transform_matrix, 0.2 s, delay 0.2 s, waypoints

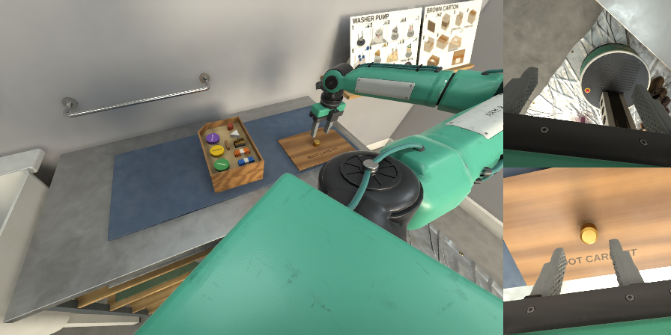R 263 -682 93, 0 0 -100, -46 -89 0, 51. L 447 306 345, 0 0 -100, 0 -100 0, 110. Base. Head -50 50. Camera 89 -70 573, 42 -48 -77, -76 -64 -1
right matrix: 0.886 -0.464 0.001 0.263 -0.464 -0.886 0.001 -0.682 0.000 -0.001 -1.000 0.093; gripper: 0.051
left matrix: 1.000 0.001 0.002 0.447 0.001 -1.000 0.002 0.306 0.002 -0.002 -1.000 0.345; gripper: 0.110
base: 0.000 0.000 0.000
head: -0.870 0.875

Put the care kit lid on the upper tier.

right matrix: 0.891 -0.454 -0.002 0.263 -0.454 -0.891 0.003 -0.682 -0.003 -0.002 -1.000 0.083; gripper: 0.042
left matrix: 1.000 0.001 0.001 0.446 0.001 -1.000 0.000 0.306 0.001 0.000 -1.000 0.344
base: 0.000 0.000 0.001
head: -0.861 0.874
